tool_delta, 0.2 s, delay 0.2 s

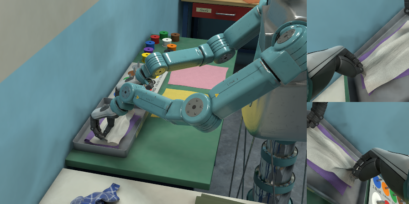R -93 872 1496, -7 100 2, -97 -7 23, 0, tips 18 40 122, 21 55 123, 4 46 125. L -161 877 1306, -7 100 2, 97 7 -23, 0, tips 17 -41 123, 21 -54 125, 5 -47 125. Base. Camera 917, 1 49 87, 100 -2 0

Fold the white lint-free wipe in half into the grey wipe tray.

R500502509502500500500t499507497i500497499m501495497 L500502504499500500500t501483493i499514494m500506496 B500500500
